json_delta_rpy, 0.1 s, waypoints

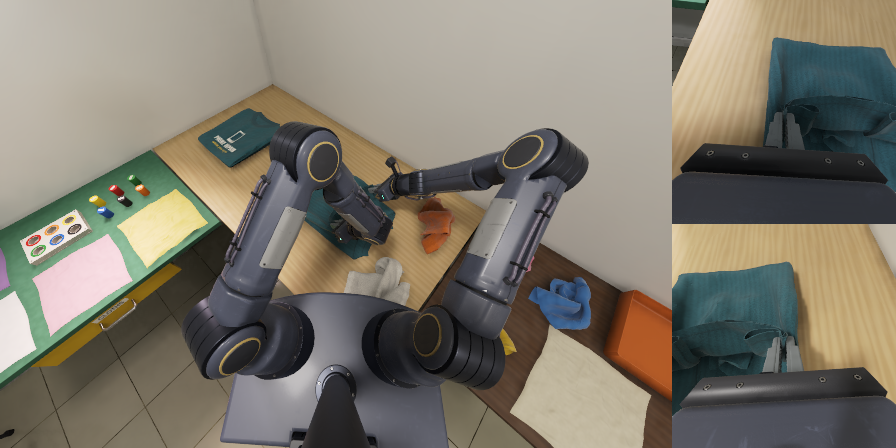R 594 -111 849, 44 53 -72, 76 -64 0, 6. L 431 25 849, 44 53 -73, 77 -64 0, 4. Base. Head 3 60. Camera 40 2 1544, 49 3 -87, 5 -100 0

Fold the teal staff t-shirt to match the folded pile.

{"right": {"position": {"x": -5.7, "y": -6.2, "z": -7.3}, "rotation": {"roll": -3.0, "pitch": 2.3, "yaw": 0.1}, "grip": 0.07}, "left": {"position": {"x": -5.2, "y": -6.6, "z": -7.2}, "rotation": {"roll": 0.4, "pitch": -0.3, "yaw": 0.0}, "grip": 0.01}, "base": {"forward": -0.1, "left": -0.1, "turn_left": 0.0}, "head": {"pan": 0.2, "tilt": 0.0}}
